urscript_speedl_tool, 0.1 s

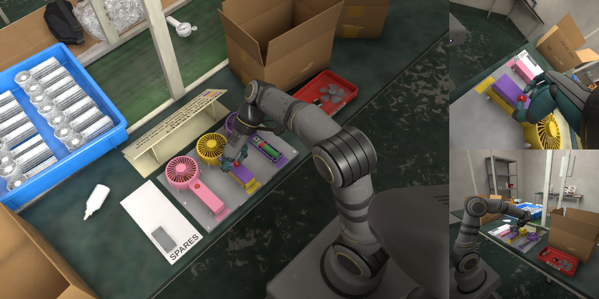R -58 869 534, -4 100 -3, -74 -5 -67, 12, tips 14 22 91, 14 57 92, 6 37 62. Base. Camera 922, -8 83 56, 100 10 0

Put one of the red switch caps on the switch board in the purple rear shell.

speedl(in_tool([0.000, 0.000, 0.000, 0.00, 0.00, 0.00]), a=5)
rq_move(239)
set_thumb([0.000, 0.000, 0.000])
set_index([0.000, 0.000, 0.000])
set_middle([0.000, 0.000, 0.000])
set_base([0.000, 0.000, 0.00])
